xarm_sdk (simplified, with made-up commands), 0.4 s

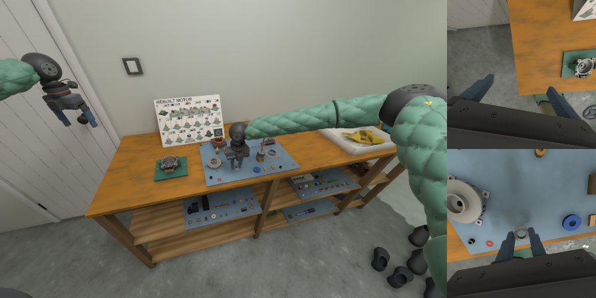R 699 -16 905, -1 0 -100, 31 -95 0, 29. L 656 650 1150, 0 0 -100, 0 -100 0, 110. Camera 148 10 1461, 78 6 -63, 7 -100 0
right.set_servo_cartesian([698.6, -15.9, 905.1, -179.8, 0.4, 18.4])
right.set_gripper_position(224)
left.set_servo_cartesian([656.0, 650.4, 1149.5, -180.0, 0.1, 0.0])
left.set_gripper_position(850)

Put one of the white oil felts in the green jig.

right.set_servo_cartesian([700.2, 91.7, 932.3, -180.2, 2.5, 18.3])
right.set_gripper_position(162)
left.set_servo_cartesian([657.2, 651.9, 1147.8, -180.0, 0.1, 0.0])
